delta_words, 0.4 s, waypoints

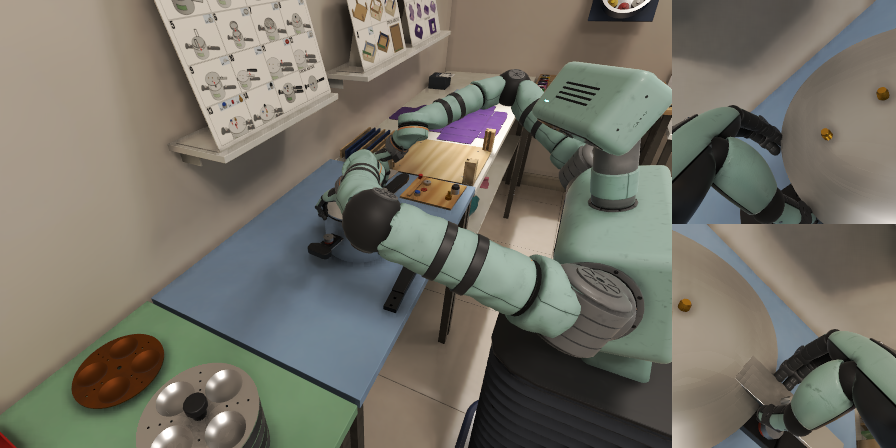R 91 534 992, 0 100 -1, -81 1 59, 25, tips 12 20 105, 17 57 105, 3 58 106. L -24 544 830, 8 99 13, 85 0 -52, 61, tips 8 -3 104, 15 -77 105, 3 -75 105. Base. Camera 685, -3 56 83, 100 5 0

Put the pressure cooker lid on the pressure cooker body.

R left 1 down 1 near 4 ccw 1 close 14t505521493i500486496m500492496 L right 2 down 2 away 1 tipaway 0 close 16t505499501i502505501m500503501 B499499500
